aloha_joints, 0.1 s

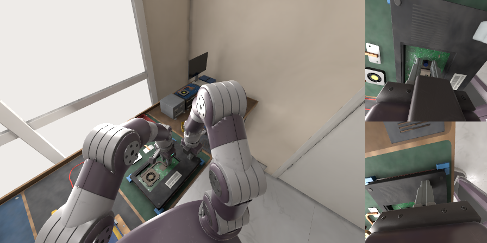R joints 9 8 27 120 0 25 -123, 343 -237 843, 0 0 -100, -92 -40 0, 0. L joints -44 37 11 90 -1 41 -22, 382 -118 833, 1 0 -100, -92 -40 -1, 27. Torso joints 606. Base. Camera 13 -36 1485, 64 -30 -71, -43 -91 0
[-0.764, 0.646, 0.198, 1.572, -0.013, 0.719, -0.383, 0.28, 0.164, 0.137, 0.473, 2.093, -0.003, 0.439, -2.141, 0.00, 0.606, 0.000, 0.000, 0.000]

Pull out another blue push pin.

[-0.761, 0.650, 0.200, 1.570, -0.008, 0.713, -0.391, 0.28, 0.162, 0.153, 0.485, 2.088, -0.003, 0.416, -2.140, 0.00, 0.605, 0.000, 0.000, 0.000]
